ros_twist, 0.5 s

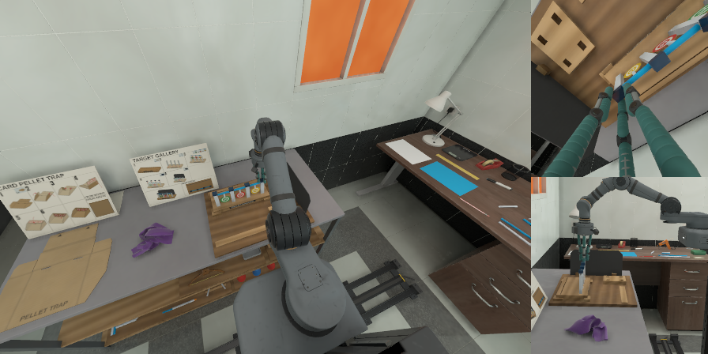R 672 -70 162, 0 -1 -100, -3 100 -1, 25. Base. Camera 15 142 920, 64 -23 -73, -34 -94 0

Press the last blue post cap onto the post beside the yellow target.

twist: {linear: {x: 0.002, y: 0.001, z: -0.006}, angular: {x: 0.00, y: -0.01, z: 0.00}}
gripper: {position: 0.038}
cmd_vel: {linear: {x: 0.000, y: 0.000}, angular: {z: 0.000}}
